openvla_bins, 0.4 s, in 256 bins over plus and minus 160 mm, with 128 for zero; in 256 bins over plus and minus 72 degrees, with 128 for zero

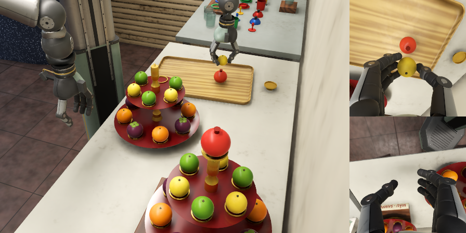R -295 -4 957, 0 77 63, 37 -59 72, 44, tips 0 -31 145, 23 29 146, 0 30 146, -23 29 146. L 201 -237 1332, 0 79 62, 100 3 -5, 36, tips 0 26 145, 23 -21 146, 0 -28 148, -23 -22 146. Base. Camera 1585, 0 -78 -63

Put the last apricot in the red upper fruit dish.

128 128 128 128 128 128 89 128 128 128 128 128 128 128 128 128 128 128 128 88 138 93 128 151 146 44 128 128 128 128 128 128 128 128 128 128 128 128 128 128 128
